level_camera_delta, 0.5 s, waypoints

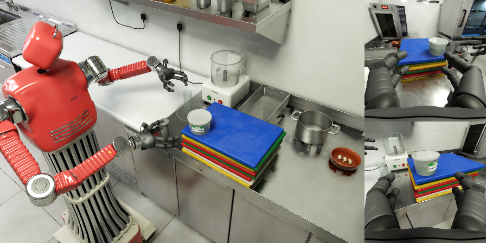R -101 902 1009, 83 17 53, 54 -1 -84, 122, tips 19 -70 146, 18 69 147, -18 69 147, -18 -69 147. L -53 858 1346, 61 11 -78, -79 -1 -62, 74, tips 18 45 146, 18 -45 146, -18 -45 146, -18 45 146. Camera 1117, -3 64 77, 100 4 0

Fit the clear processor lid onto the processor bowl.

R501500500500500500501t500501500i500501500m500499500r500500499 L464650624497443494500t500500500i500500500m500500500r500501500
